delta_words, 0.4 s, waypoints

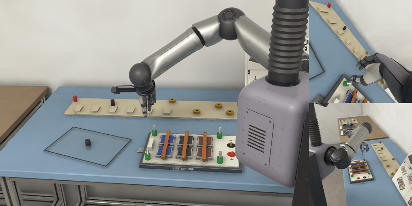R -56 586 1110, 1 100 3, 15 -3 99, 25, tips 12 21 105, 20 58 106, 5 58 106, -9 34 55. Base. Camera 694, -2 45 89, 100 5 0

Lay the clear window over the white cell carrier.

R left 5 down 3 away 2 tipright 1 open 1t500500500i501500500m500500500r500500500 B534511500
